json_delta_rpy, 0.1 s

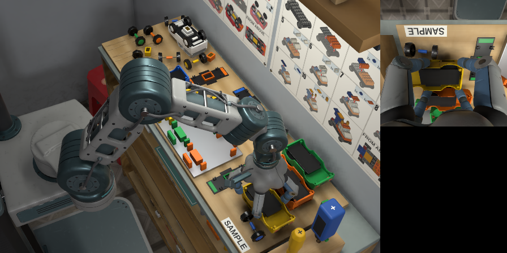R 486 -305 72, 7 0 -100, 65 76 5, 90, tips 0 -54 157, 55 0 157, 0 55 157, -56 0 157. Base. Camera 51 -813 1135, 26 57 -78, 91 -42 0

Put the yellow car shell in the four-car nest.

{"arm": {"position": {"x": 0.3, "y": 3.1, "z": 13.0}, "rotation": {"roll": 0.0, "pitch": 0.0, "yaw": -0.5}, "grip": 0.47}}
